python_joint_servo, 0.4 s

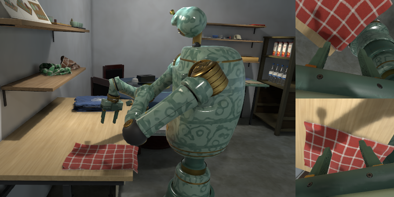R joints 40 28 -43 110 90 -136 -19, 453 -165 945, 18 1 -98, -85 -49 -17, 60. L joints 56 13 -82 121 99 -139 91, 304 1 943, 18 0 -98, -85 -51 -15, 60. Torso joints 391. Base. Camera 286 1003 1397, -4 -97 -26, -100 2 5
right.servo_j([0.704, 0.487, -0.752, 1.924, 1.574, -2.371, -0.330])
right.gripper.move(0.060)
left.servo_j([0.981, 0.220, -1.435, 2.114, 1.721, -2.424, 1.591])
left.gripper.move(0.060)
torso.move(0.391)
base.move(0.000, 0.000, 0.000)

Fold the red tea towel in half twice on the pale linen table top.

right.servo_j([0.706, 0.483, -0.752, 1.917, 1.571, -2.369, -0.334])
left.servo_j([0.979, 0.222, -1.431, 2.112, 1.718, -2.422, 1.583])
base.move(-0.077, -0.032, -0.003)
